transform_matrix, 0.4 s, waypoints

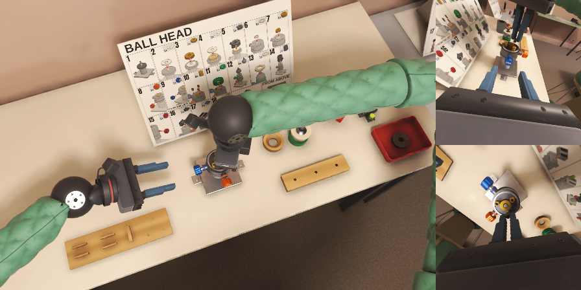R 579 -4 124, 0 0 -100, 91 -42 0, 9. L 577 149 107, 9 -93 -35, -100 -9 0, 45. Camera 295 99 950, 36 -10 -93, -26 -97 0
right matrix: 0.419 0.908 -0.002 0.579 0.908 -0.419 -0.002 -0.004 -0.003 -0.001 -1.000 0.124; gripper: 0.009
left matrix: 0.035 -0.996 0.086 0.577 -0.343 -0.093 -0.935 0.149 0.939 0.003 -0.345 0.107; gripper: 0.045

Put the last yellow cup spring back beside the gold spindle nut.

right matrix: 0.420 0.908 -0.001 0.579 0.908 -0.420 0.000 -0.004 0.000 0.000 -1.000 0.118; gripper: 0.008
left matrix: 0.034 -0.996 0.086 0.578 -0.345 -0.092 -0.934 0.148 0.938 0.003 -0.346 0.107
